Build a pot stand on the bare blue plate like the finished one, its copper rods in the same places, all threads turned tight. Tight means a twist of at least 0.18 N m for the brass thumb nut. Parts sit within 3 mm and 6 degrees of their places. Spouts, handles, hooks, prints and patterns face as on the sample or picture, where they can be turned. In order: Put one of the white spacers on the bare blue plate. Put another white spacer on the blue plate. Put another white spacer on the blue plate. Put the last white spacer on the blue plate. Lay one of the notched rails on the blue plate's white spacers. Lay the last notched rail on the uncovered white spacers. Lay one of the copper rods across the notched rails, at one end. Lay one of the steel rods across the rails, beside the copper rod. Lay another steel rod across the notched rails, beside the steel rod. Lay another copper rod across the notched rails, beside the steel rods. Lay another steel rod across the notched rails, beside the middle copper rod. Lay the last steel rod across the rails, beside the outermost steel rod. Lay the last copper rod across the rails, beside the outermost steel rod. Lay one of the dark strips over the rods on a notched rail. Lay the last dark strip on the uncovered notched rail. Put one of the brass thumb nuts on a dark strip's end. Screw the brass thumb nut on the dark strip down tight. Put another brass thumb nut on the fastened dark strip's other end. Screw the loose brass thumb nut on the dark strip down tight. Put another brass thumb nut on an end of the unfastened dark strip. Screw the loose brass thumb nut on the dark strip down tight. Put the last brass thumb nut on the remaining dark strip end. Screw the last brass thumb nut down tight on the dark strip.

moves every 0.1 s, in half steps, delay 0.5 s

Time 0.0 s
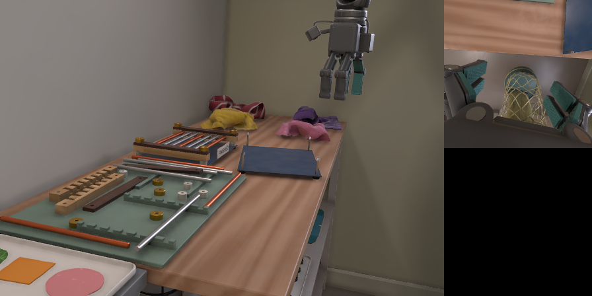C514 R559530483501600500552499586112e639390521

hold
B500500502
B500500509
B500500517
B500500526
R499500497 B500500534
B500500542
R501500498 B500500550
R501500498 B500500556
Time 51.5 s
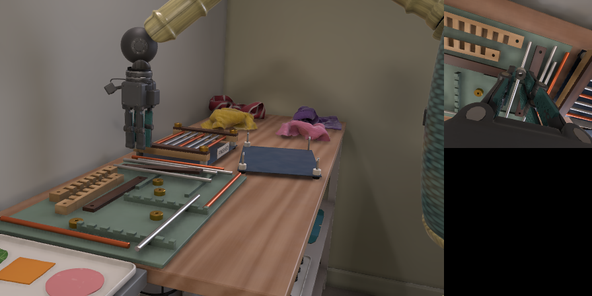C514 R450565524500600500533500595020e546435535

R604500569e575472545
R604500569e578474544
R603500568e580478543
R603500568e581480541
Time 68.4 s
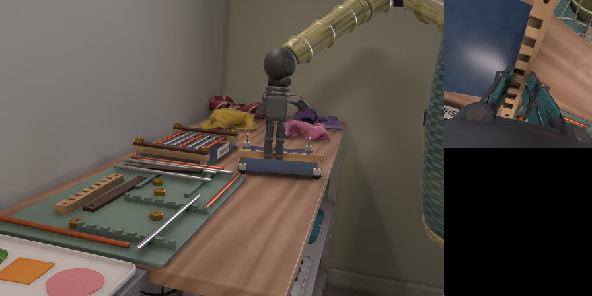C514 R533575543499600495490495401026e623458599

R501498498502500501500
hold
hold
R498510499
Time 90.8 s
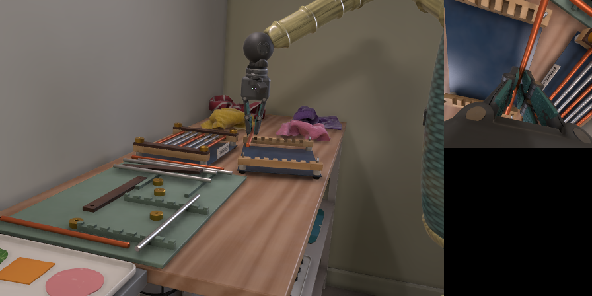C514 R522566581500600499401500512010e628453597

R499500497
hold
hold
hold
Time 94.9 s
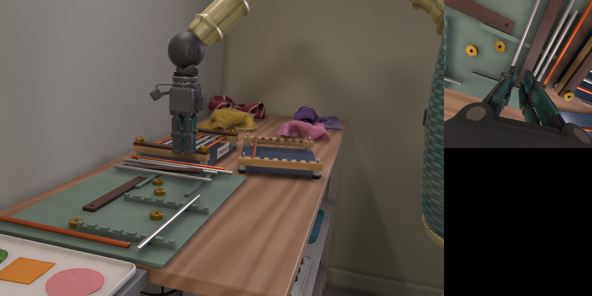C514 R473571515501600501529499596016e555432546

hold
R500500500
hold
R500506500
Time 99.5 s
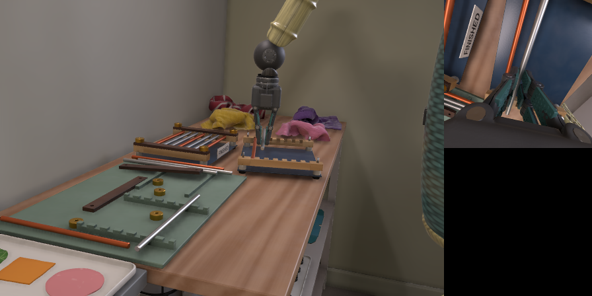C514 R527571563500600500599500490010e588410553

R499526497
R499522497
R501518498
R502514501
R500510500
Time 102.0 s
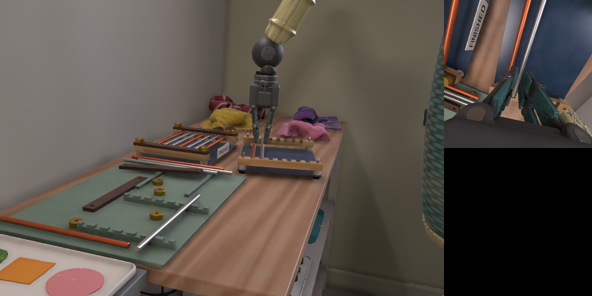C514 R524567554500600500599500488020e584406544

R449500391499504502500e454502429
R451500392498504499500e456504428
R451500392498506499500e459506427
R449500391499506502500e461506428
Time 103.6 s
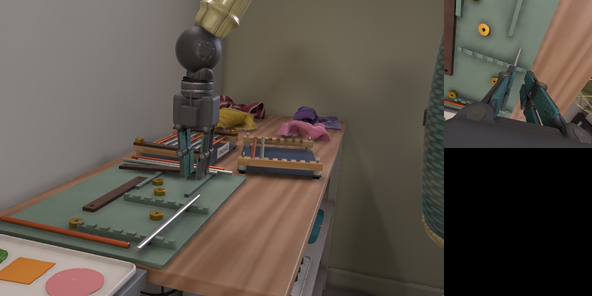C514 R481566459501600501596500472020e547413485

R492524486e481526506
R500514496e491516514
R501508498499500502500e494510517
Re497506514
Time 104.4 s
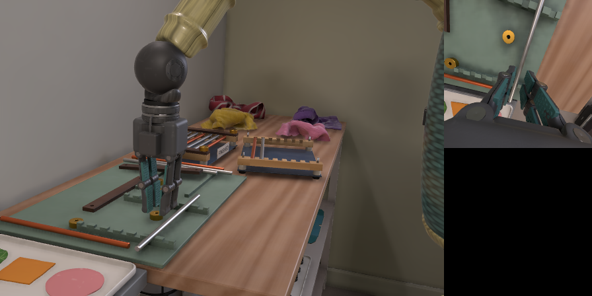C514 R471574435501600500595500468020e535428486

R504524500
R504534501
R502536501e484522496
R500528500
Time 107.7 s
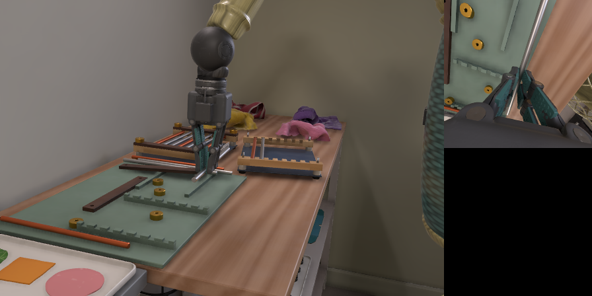C514 R493566480500600499597500476010e558414523

R555498610502496501500e573500568
R555498610503496499500e575504567
R556498608503494499500e577508563
R553498609503494499500e581510562
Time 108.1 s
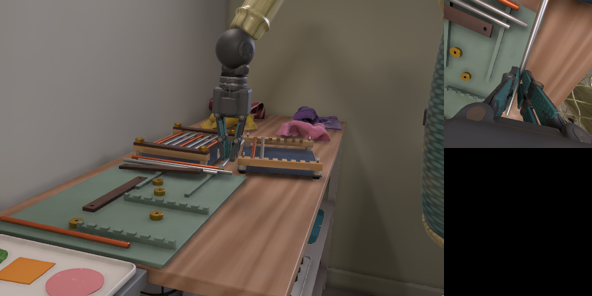C514 R505566504500600499598500480010e571412541

R553498609503496499500e582514561
R554500608503496499500e580518555
R550504602503496499500e574520549
R540514581503496499500
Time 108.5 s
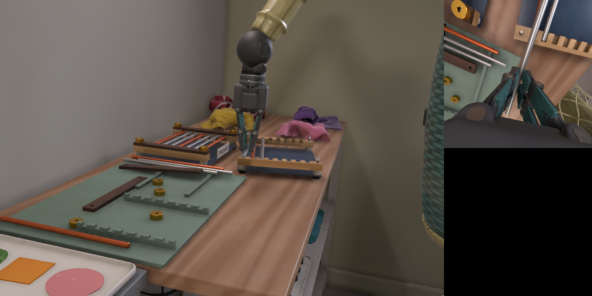C514 R517566528499600499599500484010e589414557

R527520559
R513518535503498499500
R503514514
R501508503
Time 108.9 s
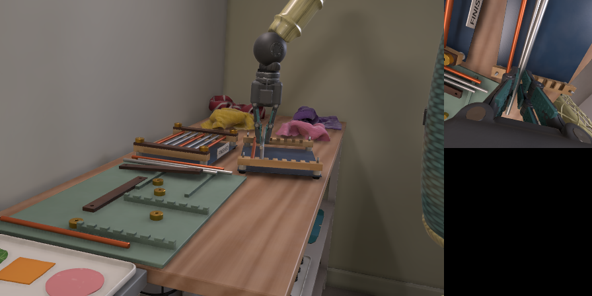C514 R528566552499600499599500488010e608418571

R501504498
R501500498
R500498500
hold
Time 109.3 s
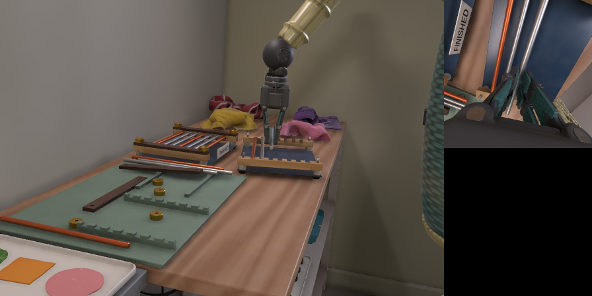C514 R533571564500600499600500490010e611422575

hold
R498508495e491506501
R497518490e482510502
R498522493
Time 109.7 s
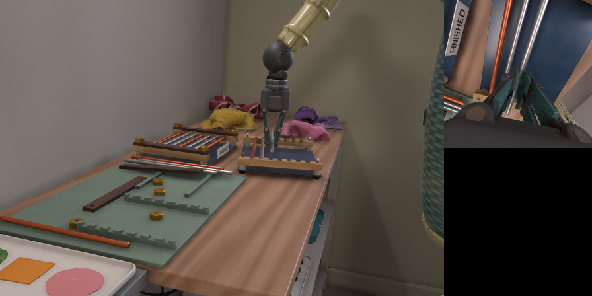C514 R534572564500600500600500490010e610422575

R499520497
R500518500
R500514500
R501510498
R501504498
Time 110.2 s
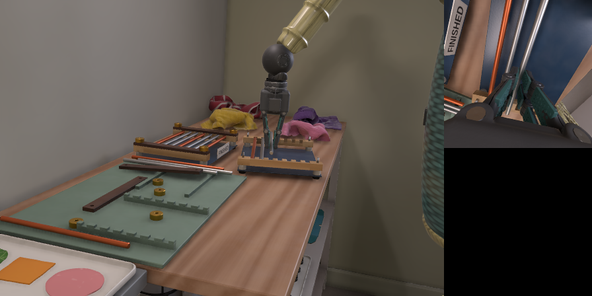C514 R533574563500600500600500490010e608423575

hold
R500500500
hold
hold
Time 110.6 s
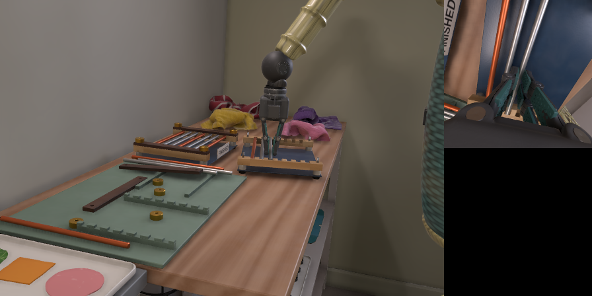C514 R533579563500600500599500490010e604425575

hold
R501500498500500500510
R501500498500500500503
R501498498
R498480499
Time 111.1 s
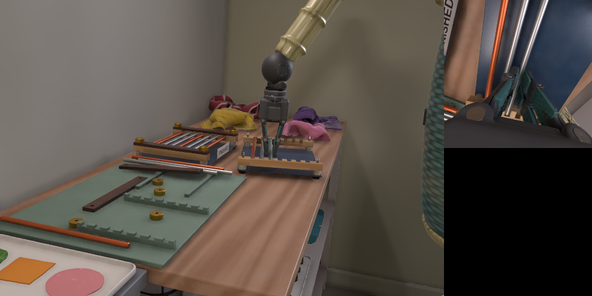C514 R533579563500600500599500490010e604425575

R496462499500498500500e530488500
R482446491500488500500e532488501
R466444483500474500500e519494501
R441460474500460500500e490508503
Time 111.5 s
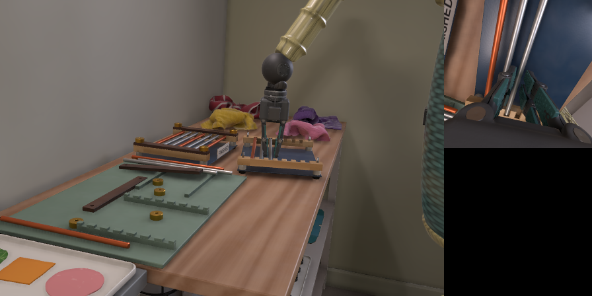C514 R534579563500600500599500490013e604425575

R425480468500448500500e464522506
R415492464500440500500e447532506
R413498463500438500500e441536504
R413500463500438500500e439538503
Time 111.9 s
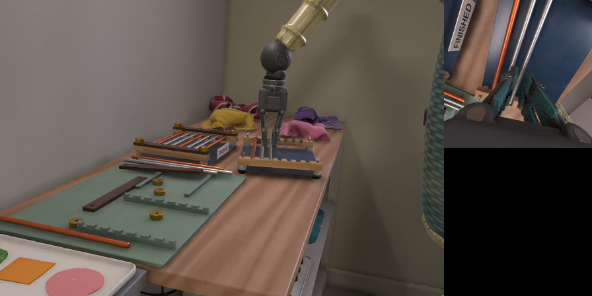C514 R530569561500600500600500500013e609422575

R414500461500438500500e440538501
R414500461499438502500e439538497
R415502464499440502500e440540495
R419508465499442502500e439542492
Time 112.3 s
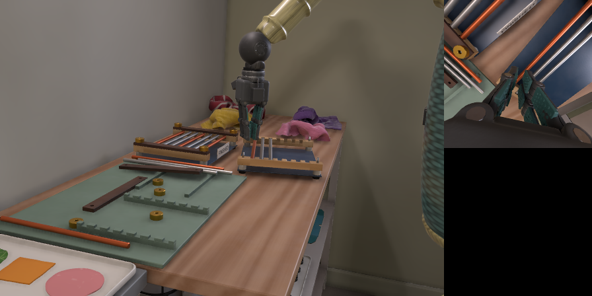C514 R512566553500600500591500542013e599428576

R425516468499446502500e440542490
R441526474499458502500e448540491
R462534482501472503500e461534496
R482528491501486503500
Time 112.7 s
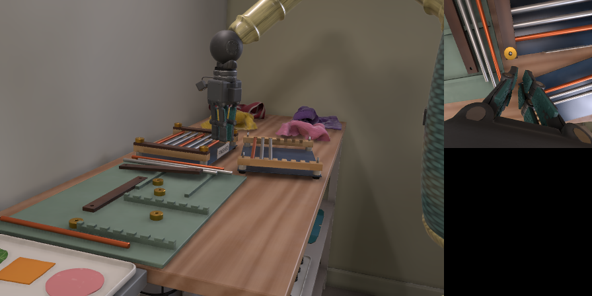C514 R493566545501600500562500579013e585437575

R494518498
R500510500500500500500
R500506500
R500502500
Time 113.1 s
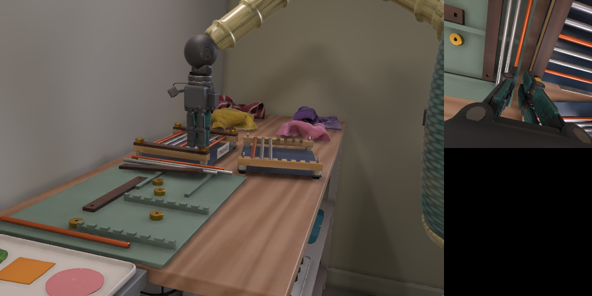C514 R480572539500600500533500594013e573445573

hold
hold
R501510498
R501522498
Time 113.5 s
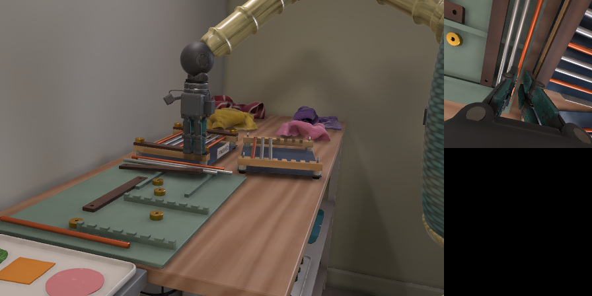C514 R479574539500600500531500595013e571447573

R501526498
R500524500
R500522500
R500520500
R499516502
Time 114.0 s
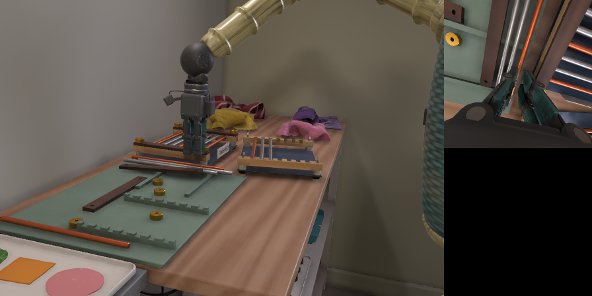C514 R479576539500600500531500595013e570448573

R500510504e502512507
R501506503
R502504501
hold
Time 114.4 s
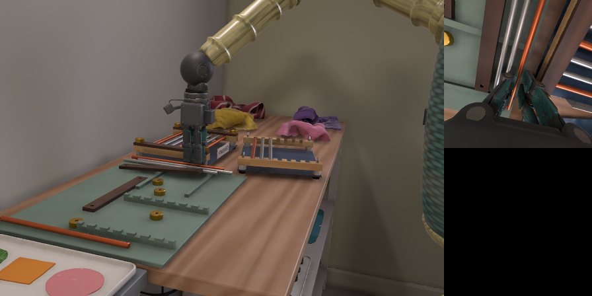C514 R479581539500600500531500595013e568450572

hold
hold
hold
R500500500500500500487
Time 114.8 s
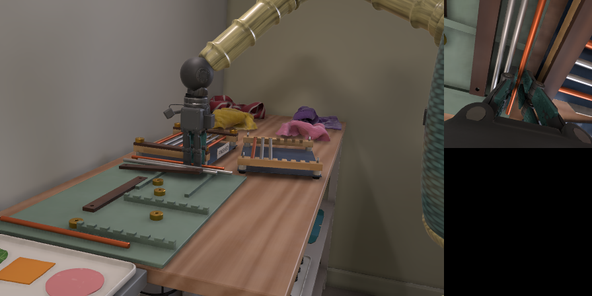C514 R479584539500600500531500595013e568452573

hold
hold
hold
R500488500
R501466498
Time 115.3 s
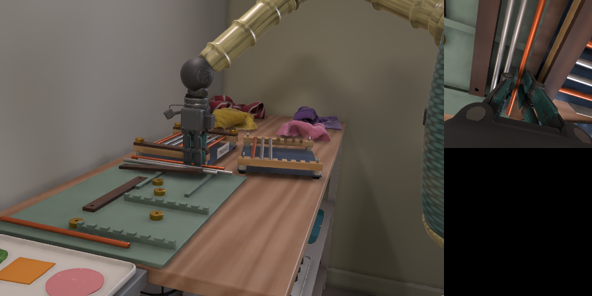C514 R479584539500600500531500595013e568452573

R504444500500502500500
R512428502500508500500e538462506
R533430510500522500500
R563448521500540500500
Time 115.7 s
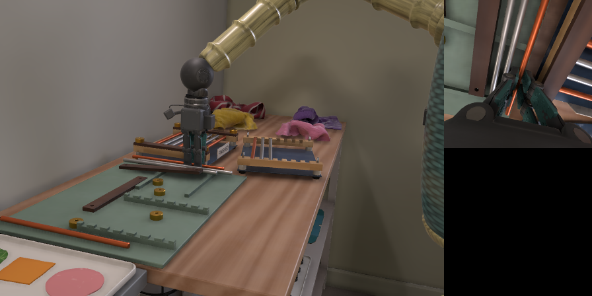C514 R480584539500600500531500595010e569452573

R584468532500554500500
R596486534500560500500e576456513
R600496535500562500500e576462513
R600500535500564500500e574462508
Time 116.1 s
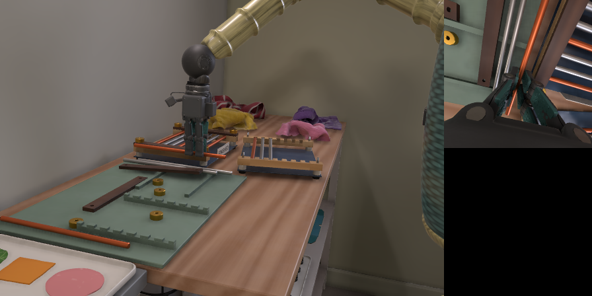C514 R482571540500600500536500593010e576443574

R600500535500564500500e572460501
R600498535501564498500e571462499
R598500535501564498500e568464495
R594504533501560498500e560466493
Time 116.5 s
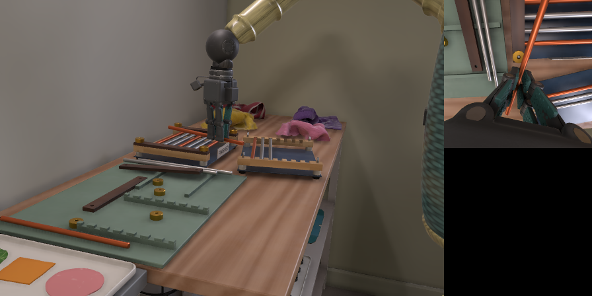C514 R500566547500600500571500571010e593433576

R582510531501552498500e545472489
R564518524501540498500e526482493
R542522514503526499500e507492494
R519520507503514499500
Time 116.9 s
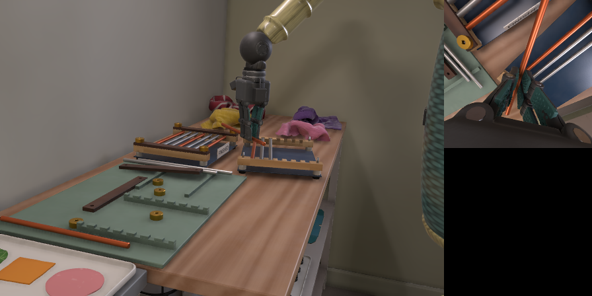C514 R522566555499600499596501529010e609425577

R506512502
R500506500
R501502498
hold
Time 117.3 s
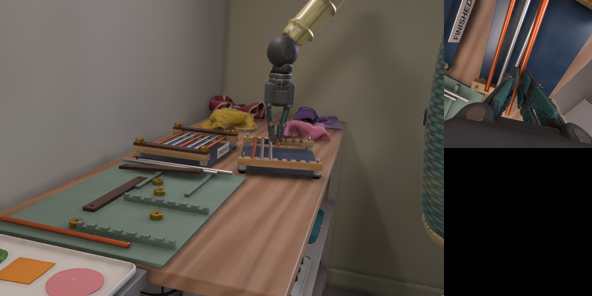C514 R538569561499600499600500494010e617421576

hold
hold
R501510498
R499520497
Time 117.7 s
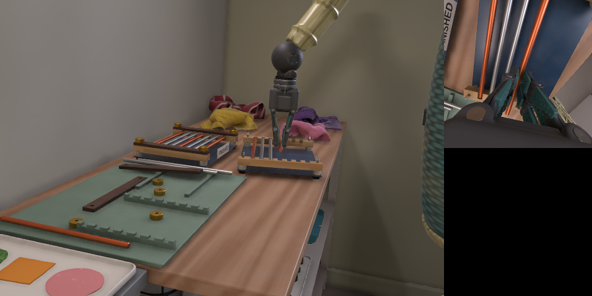C514 R540572562500600500599500490010e615421576

R499524497
R498520499
R501518498e486510503
R501514498
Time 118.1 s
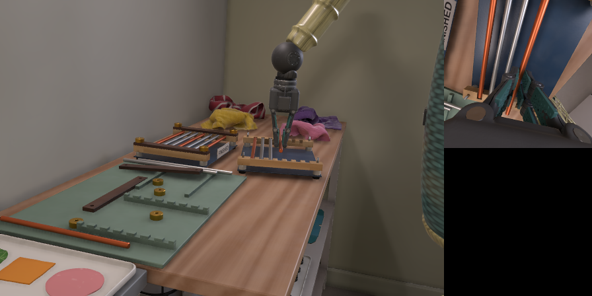C514 R540573562500600500600500490010e614421576

R500508500
R500504500
hold
hold
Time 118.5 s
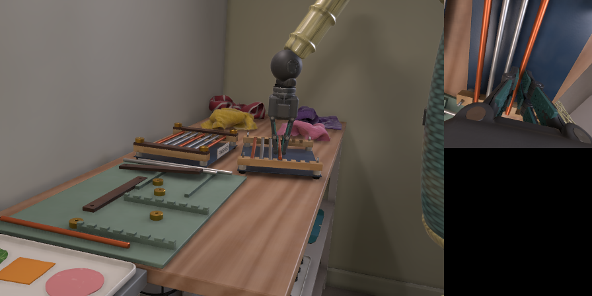C514 R540578562500600500600500490010e610424576

hold
R500500500500500500510
R500500500500500500503
R499488497
